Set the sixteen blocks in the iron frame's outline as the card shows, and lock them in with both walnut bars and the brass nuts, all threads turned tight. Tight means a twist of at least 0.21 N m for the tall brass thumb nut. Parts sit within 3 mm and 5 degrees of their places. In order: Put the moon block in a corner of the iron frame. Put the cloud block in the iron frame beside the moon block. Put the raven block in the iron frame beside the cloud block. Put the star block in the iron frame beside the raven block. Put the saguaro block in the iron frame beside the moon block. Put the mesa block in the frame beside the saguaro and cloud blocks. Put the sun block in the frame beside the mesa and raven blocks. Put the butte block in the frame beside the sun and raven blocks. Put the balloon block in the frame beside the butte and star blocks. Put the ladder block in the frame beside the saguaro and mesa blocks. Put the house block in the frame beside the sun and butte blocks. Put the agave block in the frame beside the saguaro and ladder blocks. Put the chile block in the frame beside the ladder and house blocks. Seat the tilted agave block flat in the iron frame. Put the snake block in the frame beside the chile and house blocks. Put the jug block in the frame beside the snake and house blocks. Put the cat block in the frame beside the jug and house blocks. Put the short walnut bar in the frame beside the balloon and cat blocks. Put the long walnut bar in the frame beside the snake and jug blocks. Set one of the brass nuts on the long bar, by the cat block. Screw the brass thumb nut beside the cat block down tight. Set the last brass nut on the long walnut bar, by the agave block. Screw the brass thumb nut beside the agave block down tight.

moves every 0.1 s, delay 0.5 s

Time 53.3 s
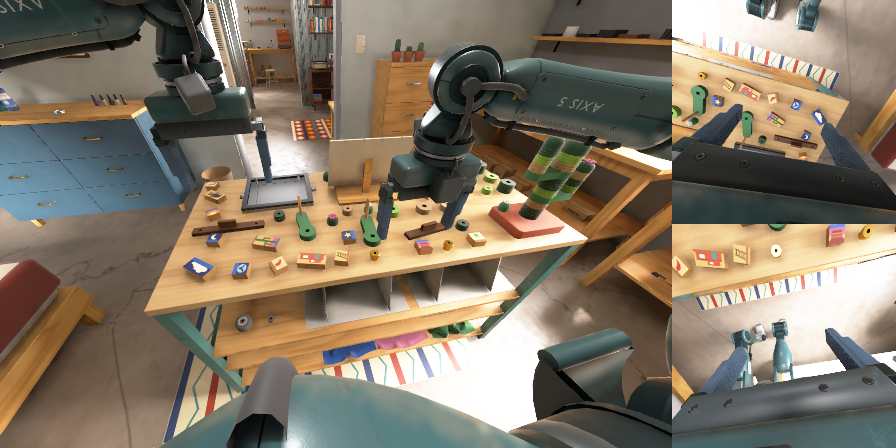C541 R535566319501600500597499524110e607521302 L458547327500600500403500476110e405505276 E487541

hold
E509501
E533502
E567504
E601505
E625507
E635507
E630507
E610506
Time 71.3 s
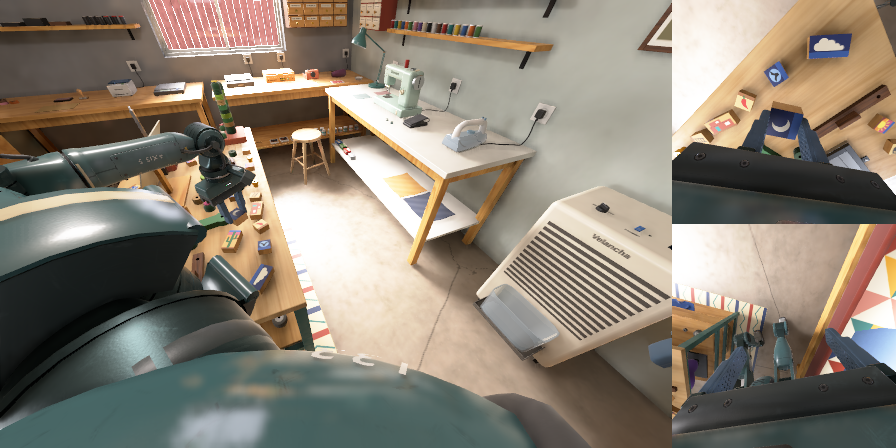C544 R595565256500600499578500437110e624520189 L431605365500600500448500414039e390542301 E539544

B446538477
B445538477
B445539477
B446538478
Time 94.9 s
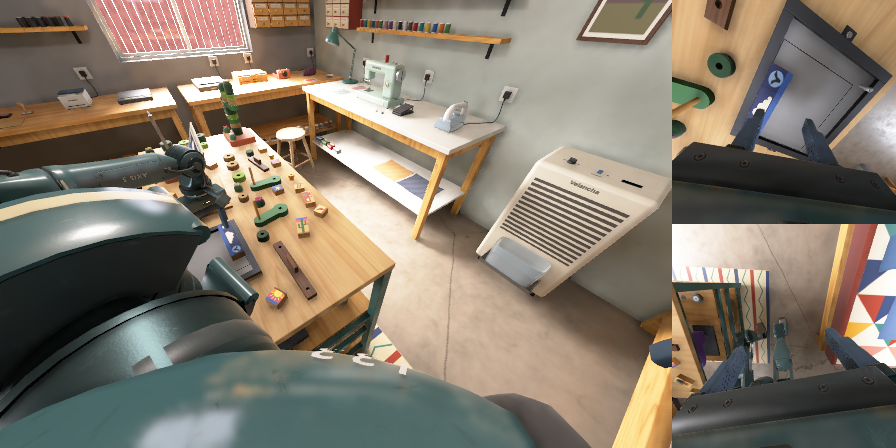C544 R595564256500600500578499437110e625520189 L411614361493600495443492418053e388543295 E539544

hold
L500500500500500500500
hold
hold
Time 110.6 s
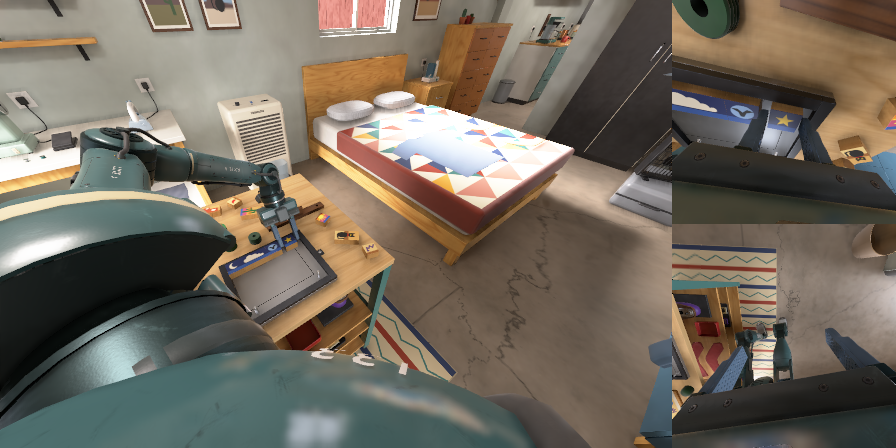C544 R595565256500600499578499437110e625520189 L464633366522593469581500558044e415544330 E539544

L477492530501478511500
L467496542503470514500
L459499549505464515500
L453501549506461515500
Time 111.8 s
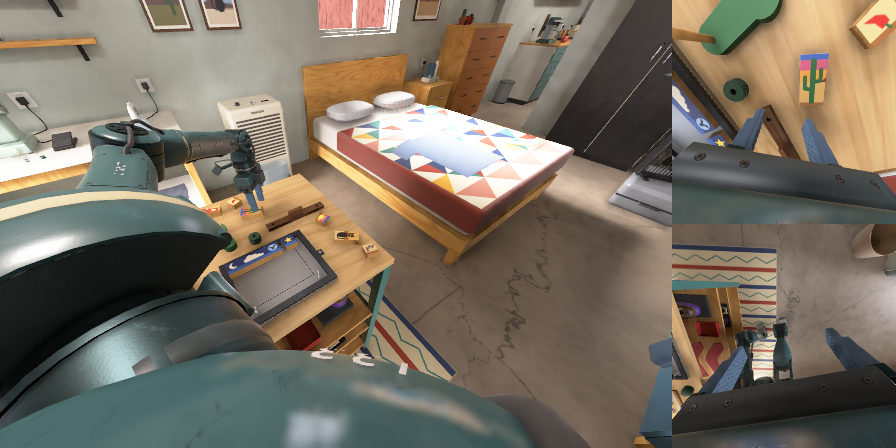C544 R595565256500600500578499437110e625520189 L431622400504600494498506600054e418543333 E539544

L500501500
hold
hold
L500507499
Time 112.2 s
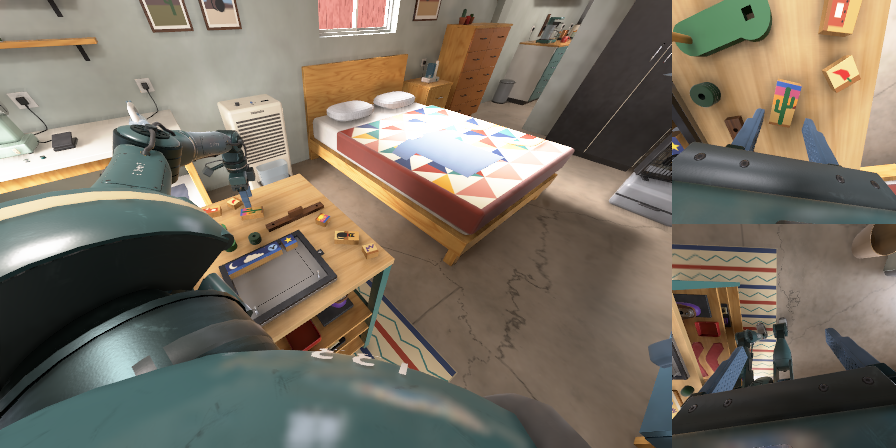C544 R595565256500600500578499437110e625520189 L422624406500600500477500597054e422544335 E539544

L499515499500500501500
L499521499
L500523500
L501521500
L500517500
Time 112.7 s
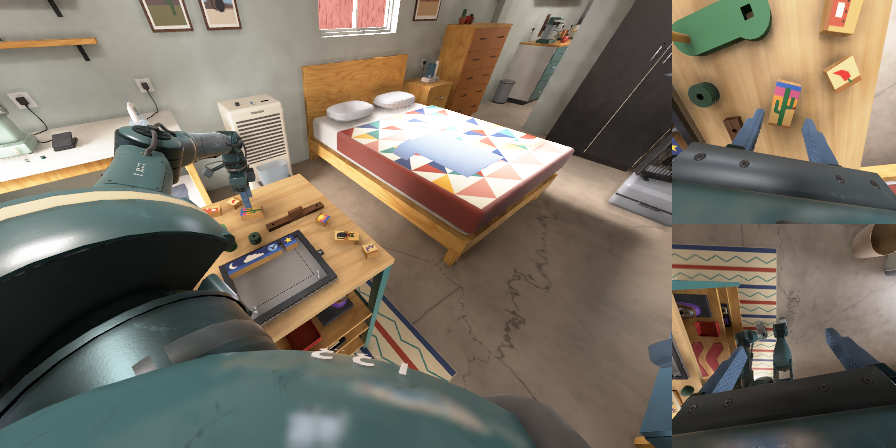C544 R595565256500600500578499437110e625520189 L422625407500600500476500597054e423545336 E539544

L500510500
L500505500
hold
hold
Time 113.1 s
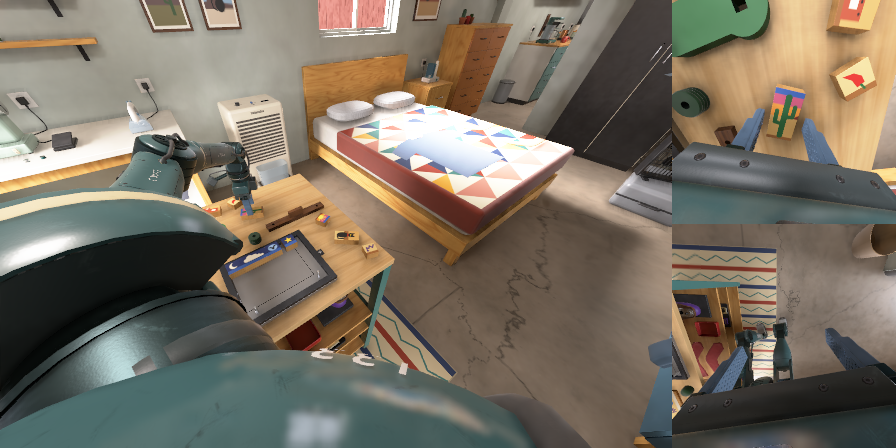C544 R595565256500600500578499437110e625520189 L422634406499600500476500597054e426549337 E539544

hold
L500500500500500500475
hold
hold
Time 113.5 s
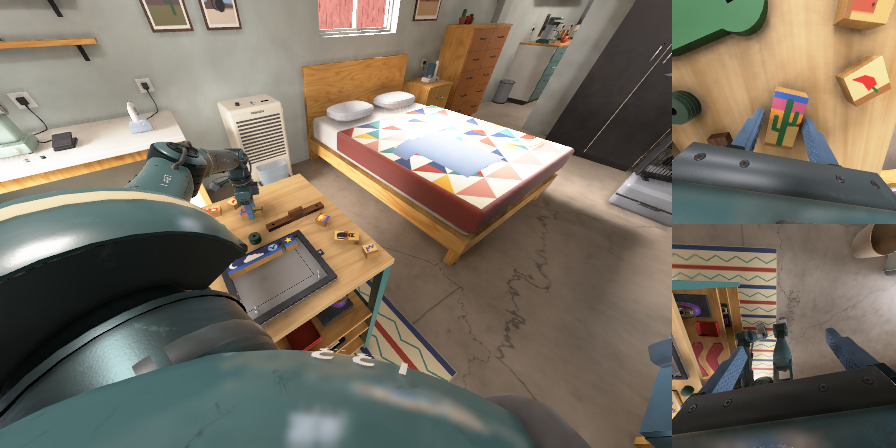C544 R595565256500600500578499437110e625520189 L422638406499600500476500597054e429553337 E539544

hold
hold
hold
L500498500
L500493500
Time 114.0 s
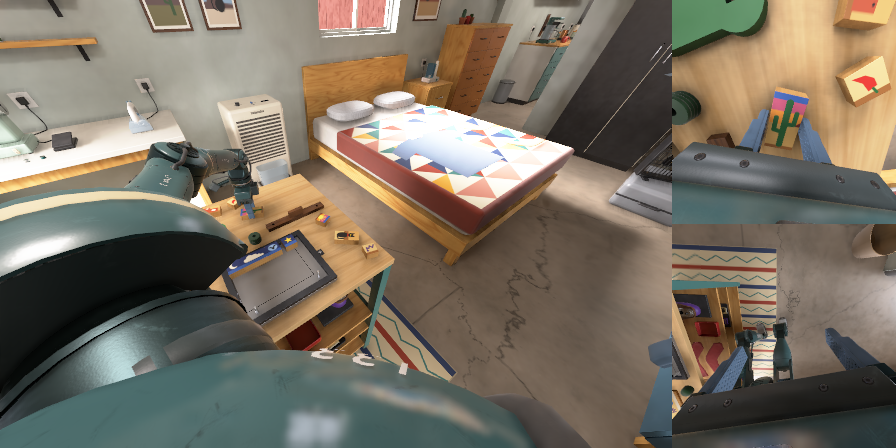C544 R595565256500600500578499437110e625520189 L422638406499600500476500597039e429553337 E539544

L500486500
L500478500
L501473500
L501472500500501500500
L507476498500503500500
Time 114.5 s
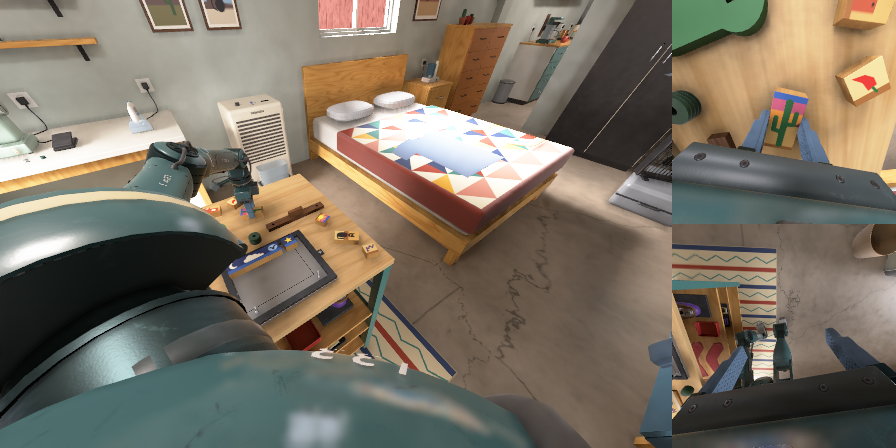C544 R595565256500600500578499437110e625520189 L422637406499600500477500597039e429553337 E539544

L518482497500506500500
L532489494500511500500
L545496491499517500500
L554500487499521500500
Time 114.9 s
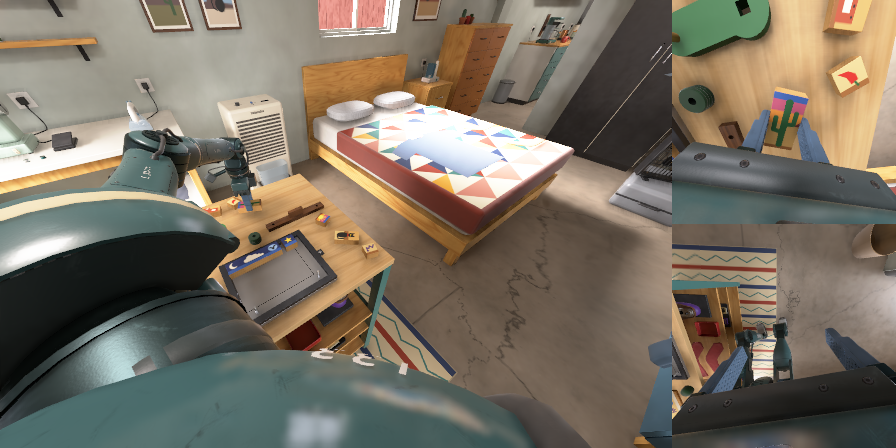C544 R595565256500600500578499437110e625520189 L422627406499600500477500597039e424547336 E539544

L560502483500523500500
L560502479500524499500e506495504
L559502476500524499500e510495507
L557503473499524499500
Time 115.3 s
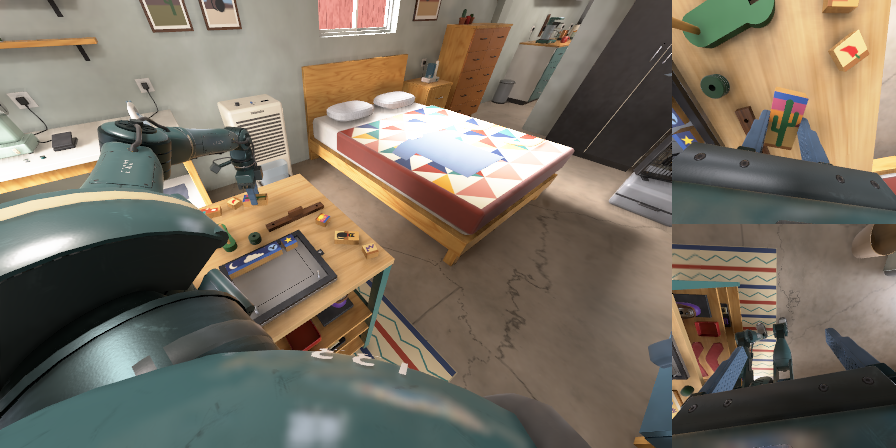C544 R595565256500600499578499437110e625520189 L432621404499600500489499599039e420542334 E539544

L556504470499525500500
L554503467500526500500
L552503463500526499500
L547503463499525499500
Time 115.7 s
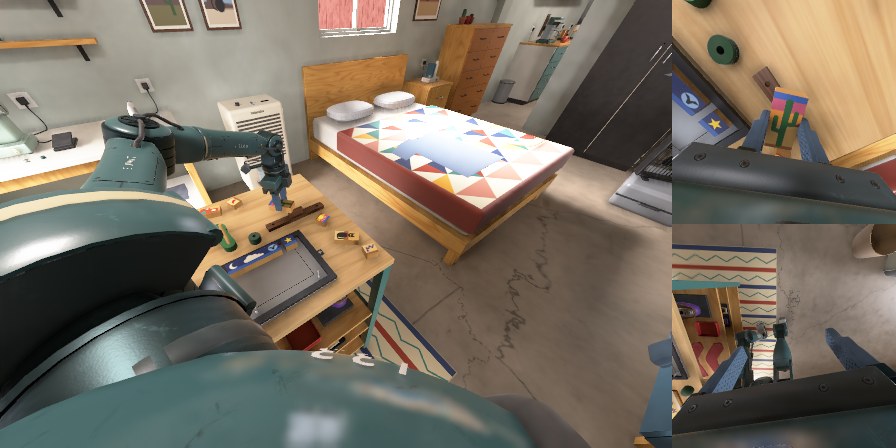C544 R595565256500600500578499437110e625520189 L457622397499600500523500597039e422541335 E539544

L540503465499523500500
L531502472500518500500e514497506
L520501481500512499500
L511500489500506499500
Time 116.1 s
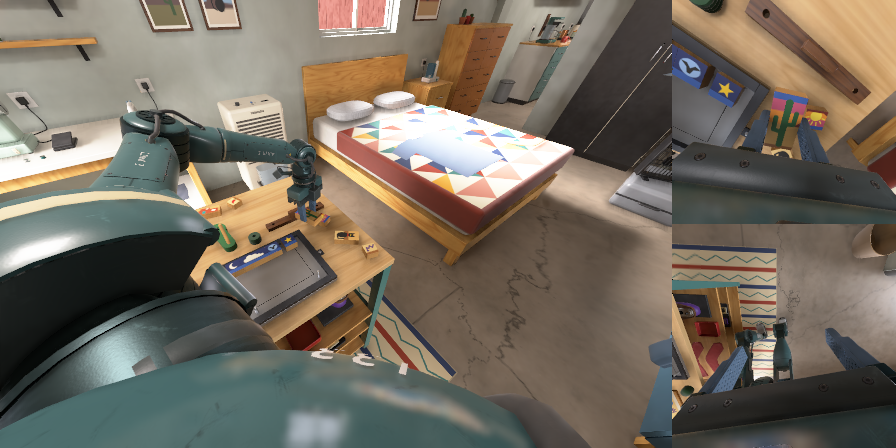C544 R595565256500600499578499437110e625520189 L478623386499600500553500585039e427540338 E539544

hold
hold
hold
hold
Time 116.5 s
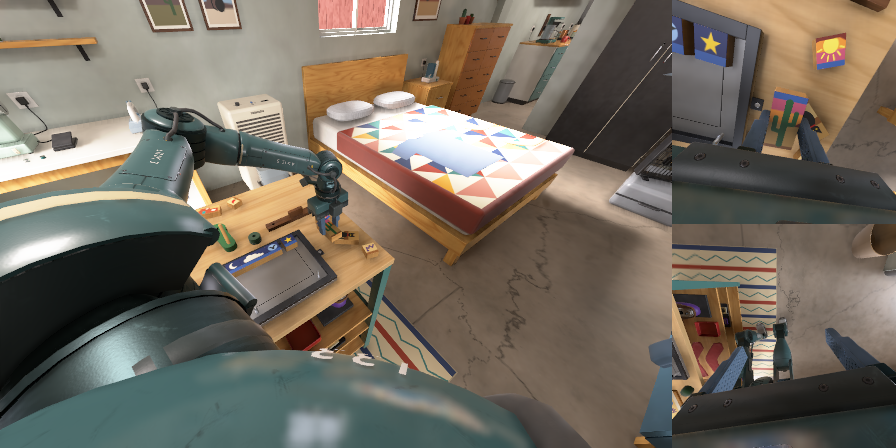C544 R595565256500600499578499437110e624520189 L496624371500600501579500561039e433540341 E539544

hold
B494502500
B484505500
L499499499500501500500 B472508499
B461512499
B451515499
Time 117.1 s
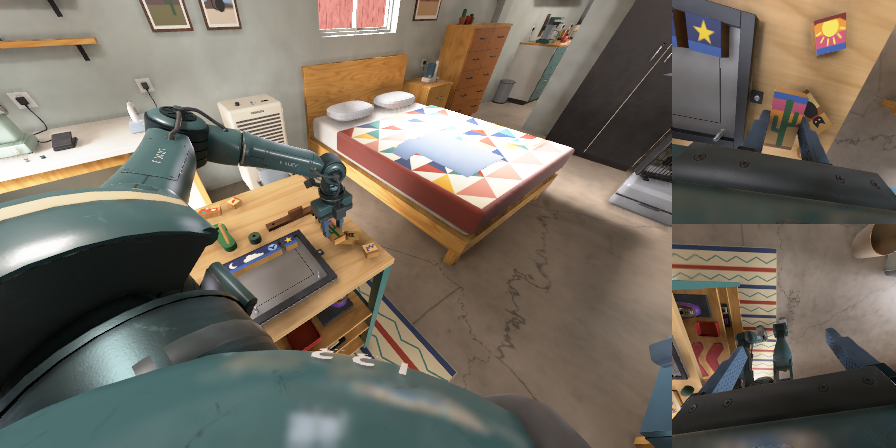C544 R595564256500600500578499437110e625520189 L498624369500600500581500559039e435540341 E539544

B445517499
L499500500 B440518499
B437518499
B436519499
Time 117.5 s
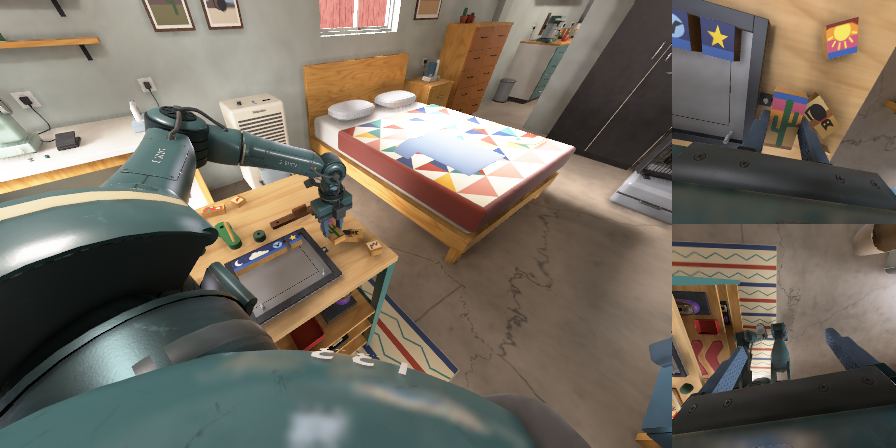C544 R595565256500600499578499437110e624520189 L498624369500600500581500558039e434539341 E539544

B439519499
B444517499
B450515499
B458512499
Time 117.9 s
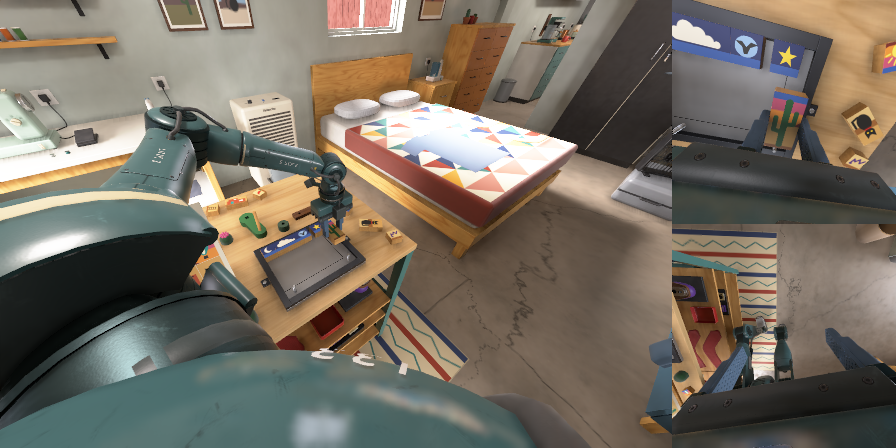C544 R595564256500600499578499437110e625520189 L498624369500600500581500558039e435540341 E539544

B469510499
B480506500
B491503500
hold
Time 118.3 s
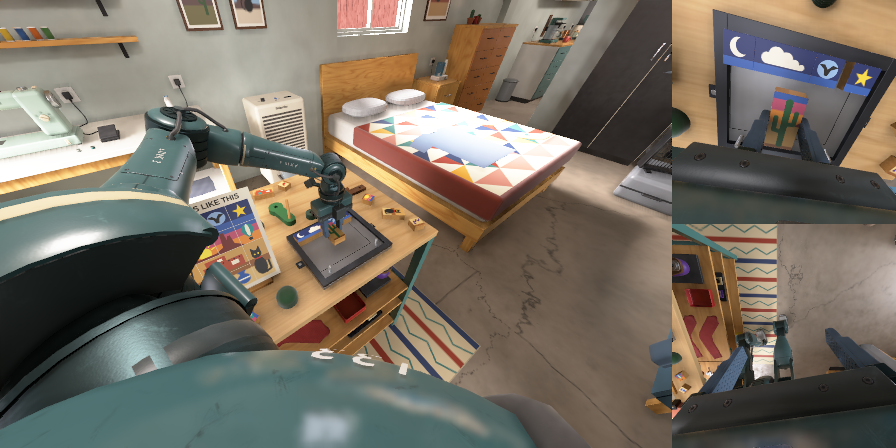C544 R595564256501600500578499437110e625520189 L498624369500600500581500558039e435540341 E540544

hold
hold
hold
hold
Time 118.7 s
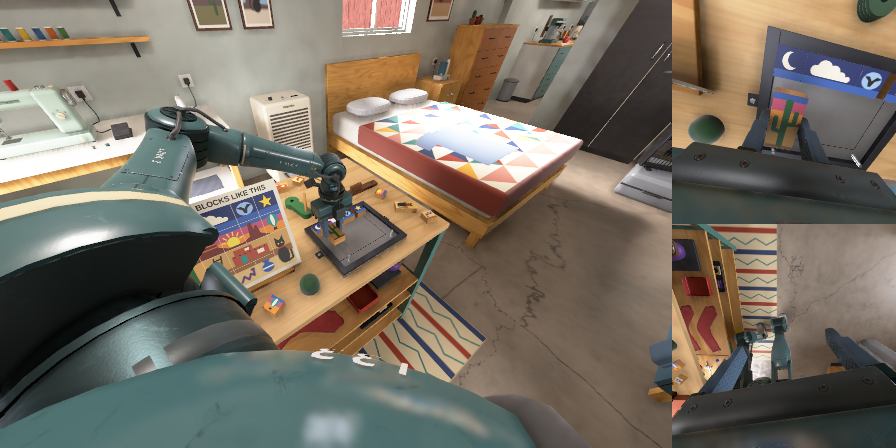C543 R595564256501600500578499437110e624520189 L498624369500600500581499558039e434540341 E540544

hold
hold
hold
hold
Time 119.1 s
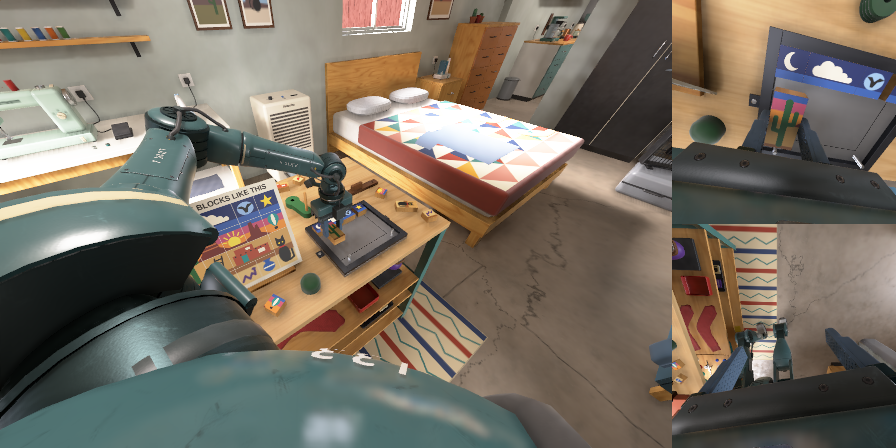C544 R595565256500600500578499437110e624520189 L498624369500600500581500558039e435540341 E539544

L499505502500499500500
L498510504
L498516503
L499519501
L499517500
L500512500
L497508501
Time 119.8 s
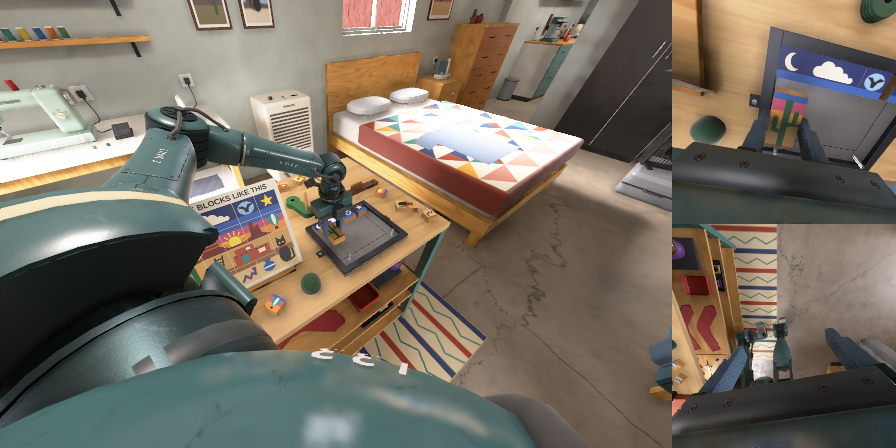C544 R595564256500600500578499437110e625520189 L498624369500600500581500558039e435540341 E539544

L494505501
L494503501
hold
L498501500
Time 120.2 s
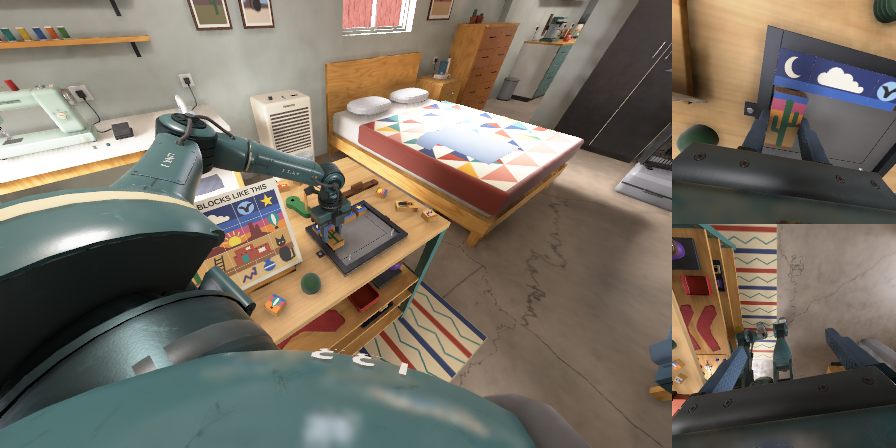C544 R595564256500600500578499437110e625520189 L497632370500600500581500559039e437543342 E539544

hold
L498501500500500501510
L499500500500500501505
hold
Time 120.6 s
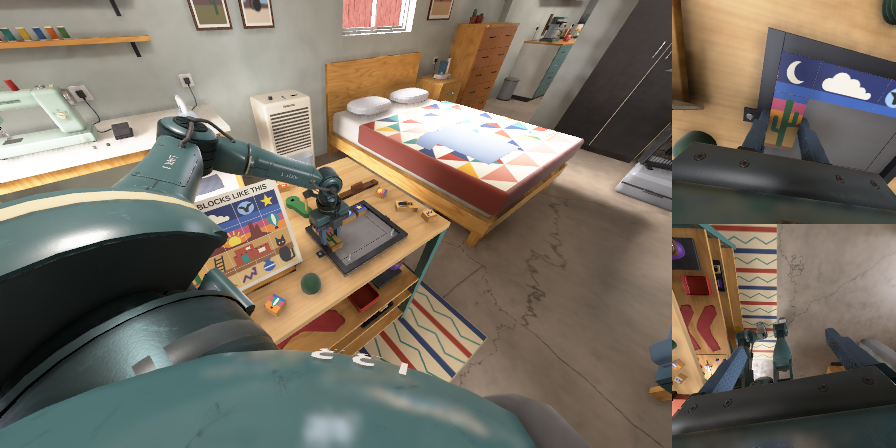C544 R595564256500600500578499437110e625520189 L496634371501600500581499559039e436543342 E539544

L501495500
L501490500500500499500
L501483500
L501480499
L505479499500501500500
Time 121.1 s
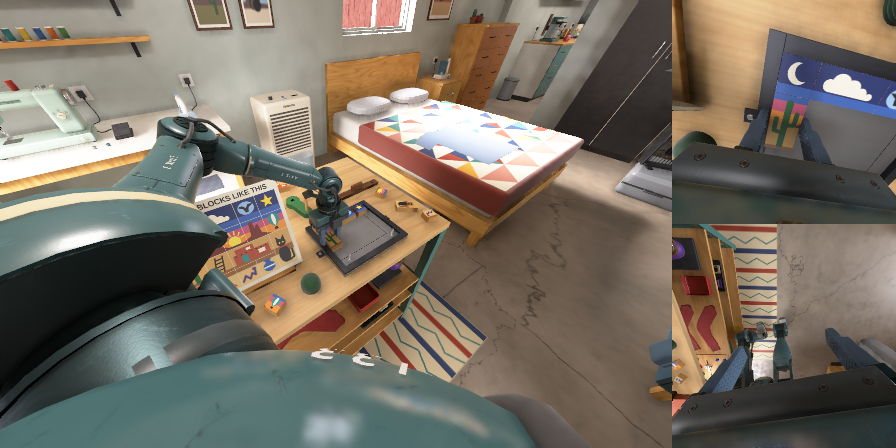C544 R595565256500600500578499437110e625520189 L496634371500600500581500559046e436544342 E539544

L511482499500501500510
L525488497500501500500
L539495494500502501500e534498510
L554500492500503501500e548499511
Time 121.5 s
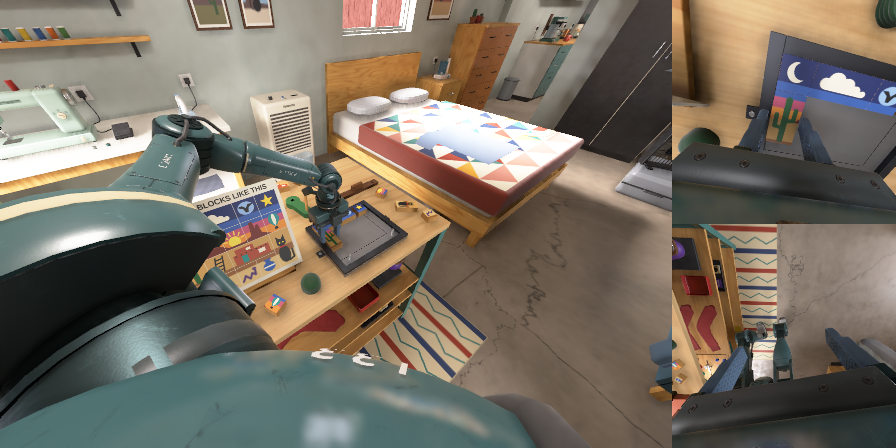C544 R595564256500600500578499437110e625520189 L496630371501600500581499559044e435542341 E539544

L562502491500503500500e556502509
L560504491500503500500
L552503492500503500500
L538502494
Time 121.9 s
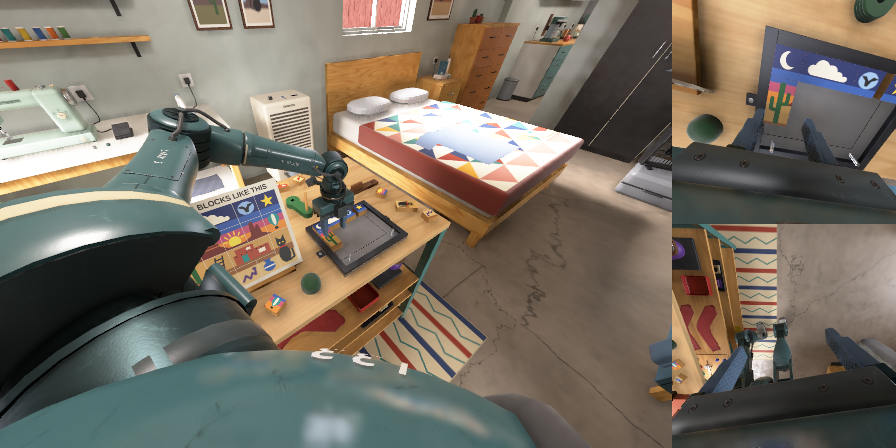C544 R595564256500600500578499437110e625520189 L501623370501600501581499558054e437540342 E539544

L523501496500501500500
L510501499
hold
L500500500500500499500
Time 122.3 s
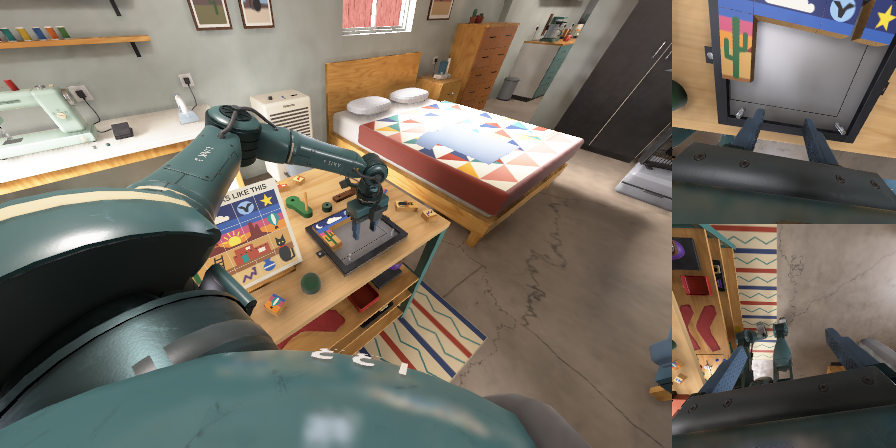C544 R595564256500600499578499437110e624520189 L525623367500600500584500555054e459541346 E539544

hold
hold
hold
B503499501
